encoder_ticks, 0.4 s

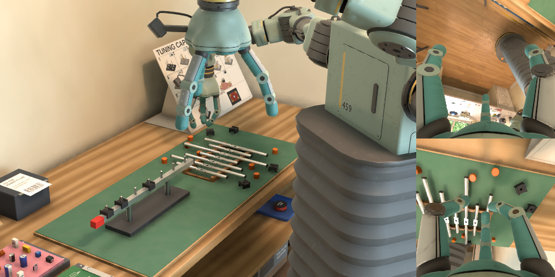R joints 107 112 -121 82 -119 87 -68, 161 -716 95, 0 0 -100, -97 -26 0, 29, tips 0 -40 147, 12 7 147, -12 7 147. L joints 132 28 -109 67 -108 136 -104, 525 226 534, 0 0 -100, 0 -100 0, 142, tips 0 82 147, 71 -41 147, -71 -41 147. Torso joints 487. Base. Camera 911 1122 906, -35 -85 -40, -92 38 1
3260,3321,667,2980,689,3042,1270,29,0,-40,147,12,7,147,-12,7,147,3546,2372,811,2806,815,3590,866,142,0,82,147,71,-41,147,-71,-41,147,487,0,0,2048

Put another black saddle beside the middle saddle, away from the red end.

3328,3323,601,2763,744,3017,1305,28,0,-39,147,11,7,147,-11,7,147,3547,2370,808,2802,815,3592,862,142,0,82,147,71,-41,147,-71,-41,147,485,0,0,2048
